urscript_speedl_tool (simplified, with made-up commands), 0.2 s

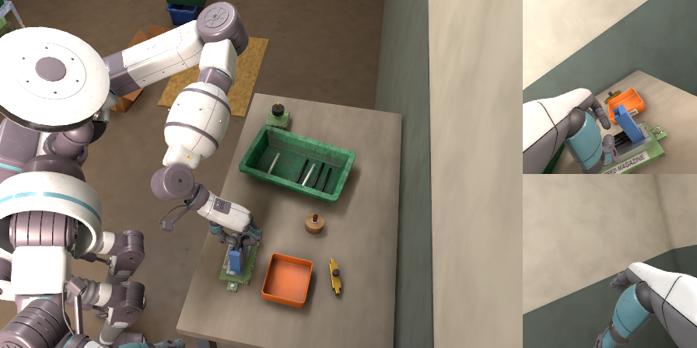R -118 794 221, 83 53 17, 40 -35 -85, 119, tips 21 -14 152, 30 130 154, 6 130 155. L -49 1053 626, 22 98 -4, -96 22 15, 4, tips 24 -41 133, 27 -75 135, 9 -55 93. Base. Camera 1122, 0 78 63, 100 0 0

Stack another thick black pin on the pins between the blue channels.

right: speedl(in_tool([0.000, 0.000, 0.000, 0.00, 0.00, 0.00]), a=5)
right: rq_move(0)
right: set_thumb([0.000, 0.000, 0.000])
right: set_index([0.000, 0.000, 0.000])
right: set_middle([0.000, 0.000, 0.000])
left: speedl(in_tool([-0.034, -0.056, -0.178, 0.09, 0.04, 0.04]), a=5)
left: rq_move(248)
left: set_thumb([0.000, 0.000, 0.000])
left: set_index([0.000, 0.000, 0.000])
left: set_middle([0.000, 0.000, 0.000])
set_base([0.000, 0.000, 0.00])
